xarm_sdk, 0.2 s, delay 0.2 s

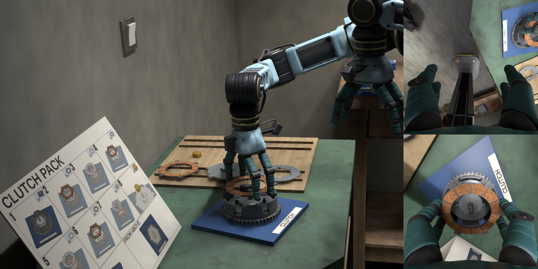R 495 -318 87, -1 0 -100, 29 96 0, 95, tips 19 -55 132, 19 56 132, -19 56 132, -19 -56 132. L 405 -77 250, 0 0 -100, 0 -100 0, 112, tips 19 66 131, 19 -66 131, -19 -66 131, -19 66 131. Base. Camera 1408 482 628, -66 -68 -33, -70 71 -8
right.set_servo_cartesian([495.5, -318.5, 86.8, 179.9, -0.4, 163.3])
right.set_gripper_position(721)
right.move_thumb(19.3, -55.1, 131.8)
right.move_index(18.6, 55.9, 132.3)
right.move_middle(-18.6, 56.0, 132.0)
right.move_ring(-18.6, -55.7, 132.1)
left.set_servo_cartesian([404.5, -76.5, 249.6, -179.9, 0.1, 0.0])
left.set_gripper_position(850)
left.move_thumb(18.6, 66.1, 131.0)
left.move_index(18.6, -66.1, 131.0)
left.move_middle(-18.6, -66.1, 131.0)
left.move_ring(-18.6, 66.1, 131.0)
base.move(0.0, 0.0, 0.0)

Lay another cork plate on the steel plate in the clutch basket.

right.set_servo_cartesian([495.8, -318.4, 74.1, 179.8, -0.2, 163.3])
right.set_gripper_position(610)
right.move_thumb(19.0, -47.7, 133.1)
right.move_index(18.6, 45.2, 134.4)
right.move_middle(-18.6, 42.2, 134.1)
right.move_ring(-18.6, -43.6, 134.0)
left.set_servo_cartesian([404.6, -76.5, 249.6, -179.9, 0.1, 0.0])
base.move(0.1, -0.2, 0.0)
